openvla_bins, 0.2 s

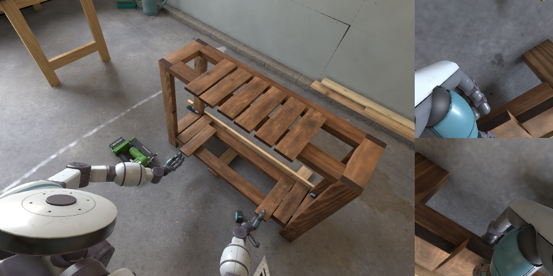R 346 467 1464, 67 -68 30, 6 46 89, 14, tips 22 40 153, 31 73 155, 6 75 155. L -192 129 1670, 63 -69 35, -6 -49 -87, 31, tips 21 -32 153, 30 -83 155, 6 -84 154. Base. Camera 1585, 6 -59 -80

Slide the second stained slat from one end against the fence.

128 128 128 128 128 128 0 128 128 128 128 128 128 128 128 128 122 119 119 118 105 121 65 128 128 128 128 128 128 128 128 128 128 128 128
